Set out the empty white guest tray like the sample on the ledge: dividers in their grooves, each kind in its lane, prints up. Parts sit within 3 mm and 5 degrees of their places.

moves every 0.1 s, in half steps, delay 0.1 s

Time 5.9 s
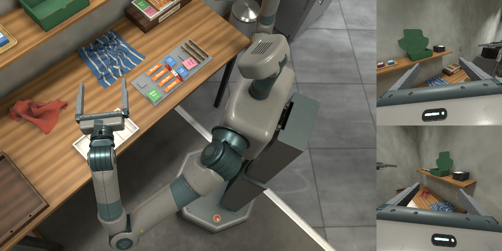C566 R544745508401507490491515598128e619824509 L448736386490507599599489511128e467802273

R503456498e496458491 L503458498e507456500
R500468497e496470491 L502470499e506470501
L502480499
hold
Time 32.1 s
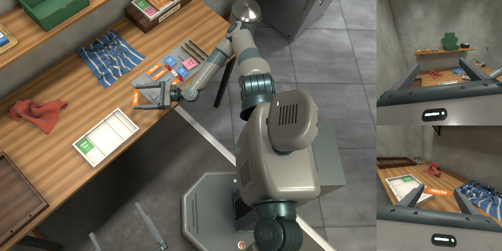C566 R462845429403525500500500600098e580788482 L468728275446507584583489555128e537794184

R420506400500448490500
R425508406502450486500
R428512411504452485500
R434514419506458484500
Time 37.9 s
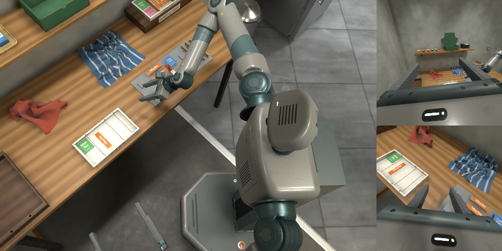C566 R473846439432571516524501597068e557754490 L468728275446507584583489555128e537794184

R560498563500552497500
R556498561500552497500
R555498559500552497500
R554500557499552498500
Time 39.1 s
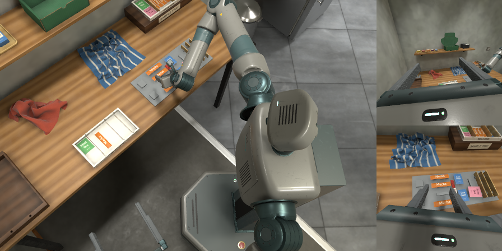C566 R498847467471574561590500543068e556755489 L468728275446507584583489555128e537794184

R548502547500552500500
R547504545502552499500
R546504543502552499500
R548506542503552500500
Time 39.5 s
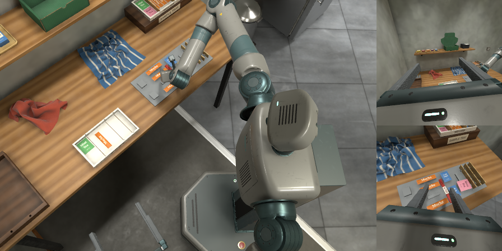C566 R505848474489574567599500516068e555755489 L468728275446507584583489555128e537794184

R548506542503552500500
R546506540503552500500
R546506540502552499500
R544506540502552499500
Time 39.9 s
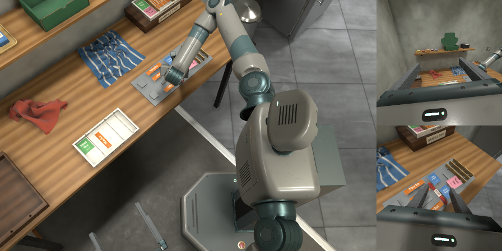C566 R512849481508573568599500488068e555755489 L468728275446507584583489555128e537793184

R544506540502552499500
R544508540502552499500
R545510539502552499500
R544512537503552500500
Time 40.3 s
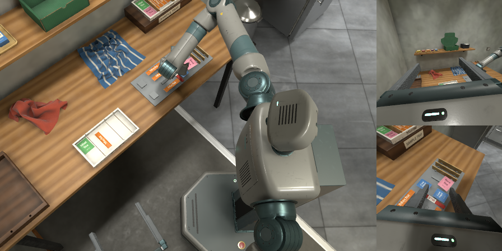C566 R518851487526572564593500463068e555755489 L468728275446507584583489555128e537793184

R544514537502552499500
R541516537502552499500
R540518535502550499500
R538522532502546499500
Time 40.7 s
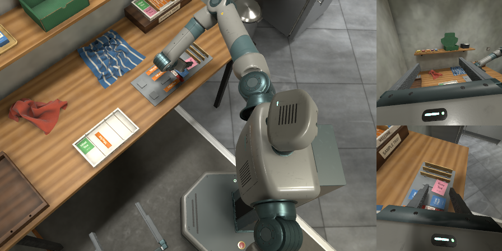C566 R526854494545571553577499436068e556755489 L468728275446507584583489555128e537793184

R533524528503540500500
R526528523502532499500
R519528516501522502500
R513520508500514500500
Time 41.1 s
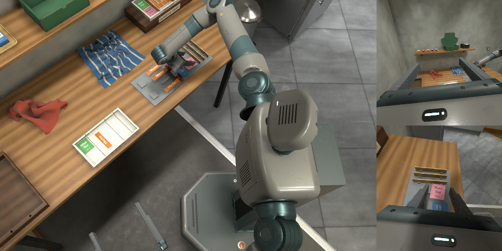C566 R530858498555571544563500422068e555756489 L468728275446508584583489555128e537793184

hold
hold
hold
hold
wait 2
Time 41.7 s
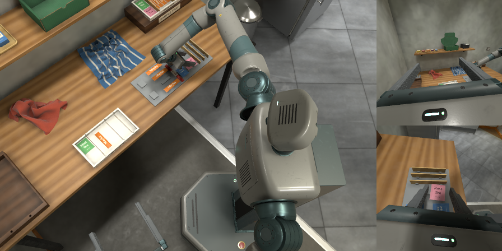C566 R531860498557571542560500420068e555757489 L468728275446507584583489555128e537793184

hold
R509514506500498500500e492498499
R514528512501496502500e490504497
R515536514
R513536511
R509534506
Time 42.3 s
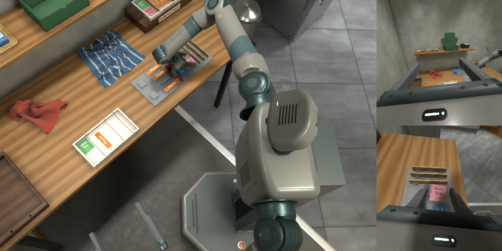C566 R532863500556571543561500421068e554757489 L468728275446508584583489555128e537793184

R507530503
R504520499
hold
R504502499
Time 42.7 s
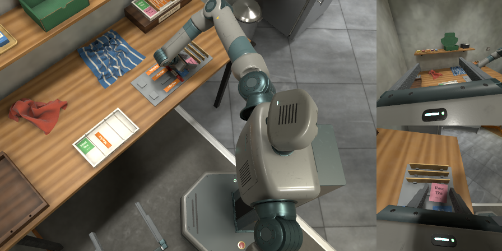C566 R533868501555571544562500421068e553759488 L468728275446508584583489555128e537793184

R503500500500500500497
R503498500
R502498499500500500497
hold
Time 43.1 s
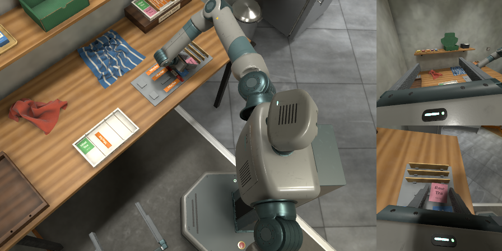C566 R533869501556571544562500421062e553760488 L468728275446507584583489555128e537793184

R502498499500500500497
hold
R502498499500500500497
hold
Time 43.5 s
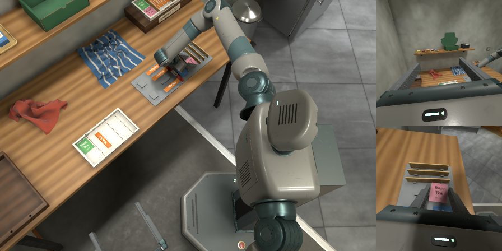C566 R533869501556571544562500421058e552760488 L468728275446507584583489555128e537793184

R502498499500500500497
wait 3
R497472492500496500500
R491448484498492501500
R470428462498480504500
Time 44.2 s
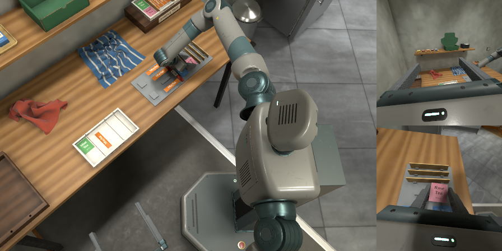C566 R533867501555571544562500422057e553759488 L468728275446508584583489555128e537793184

R450424440496466505500
R433432420496456505500
R424442412495450504500
R419454408494448505500
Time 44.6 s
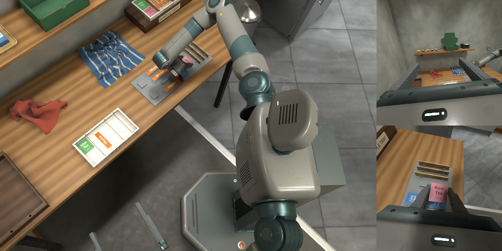C566 R525856491545573551575500434057e555756489 L468728275446507584583489555128e537793184

R418464406494448505500
R417470405492448503500
R416476400492448503500
R412478398492448503500e429514473
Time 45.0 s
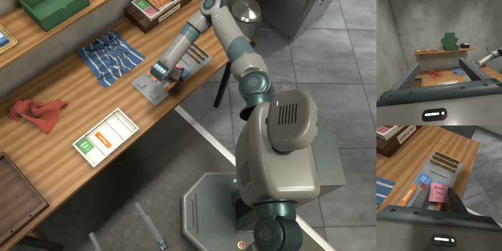C566 R510850475525576560592500462057e547758486 L468728275446507584583489555128e537793184

R410480395494448502500e423518469
R407484392494448502500e416518462
R405486389494448502500
R401488384496448501500
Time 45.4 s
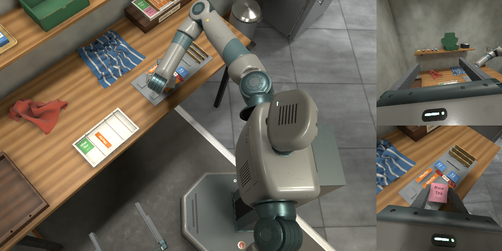C566 R497848460509578561599500486057e538760483 L468728275446507584583489555128e537793184

R399490380496448501500
R398492379497450500500
R398494379498452501500
R397496377500454500500
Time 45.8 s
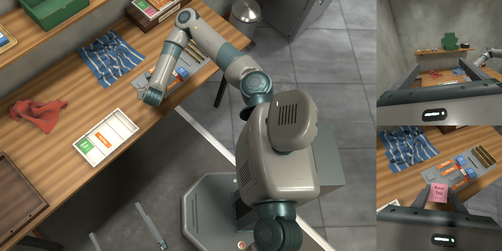C566 R479847439490580560599500517057e520765471 L468728275446507584583489555128e537793184

R398498376501456502500
R398500376501460502500e406516410
R399504378502462503500e410510409
R399506378502464503500
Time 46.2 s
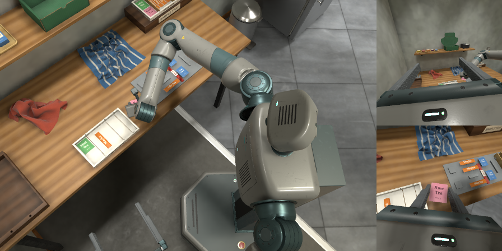C566 R462847420477579556592500539057e505768458 L468728275446507584583489555128e537793184

R401508379505466504500
R401512379505468504500
R402514378506470505500
R402518378506472505500
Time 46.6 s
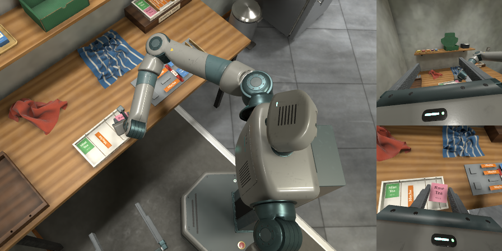C566 R446849401466577554584499554057e493770442 L468728275446507584583489555128e537793184

R403522380507474507500
R405530381507474507500
R408538386506476508500
R417546399505480506500
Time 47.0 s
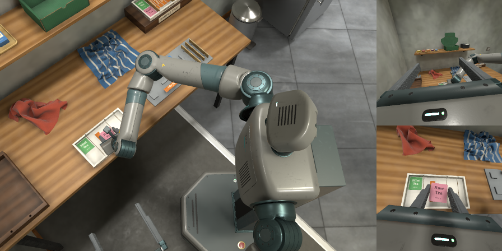C566 R432853384457574552577499564057e486773427 L468728275445507584583489555128e537793184

R432552416505484506500
R453554442504488505500e489530424
R471550464501492504500e496526446
R486534483
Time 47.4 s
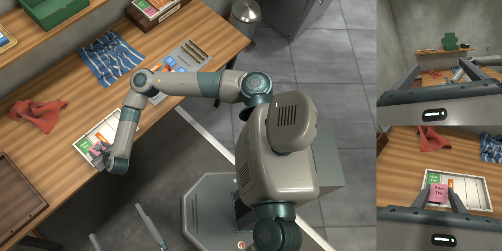C566 R422861371451571551571499570057e482778411 L468728274446507584583489555128e537793184

hold
hold
hold
hold
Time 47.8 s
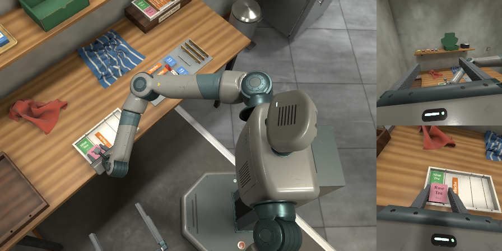C566 R420864369450571550570500571057e482779408 L468728275446507584583489555128e537793184

hold
hold
R504498505
hold
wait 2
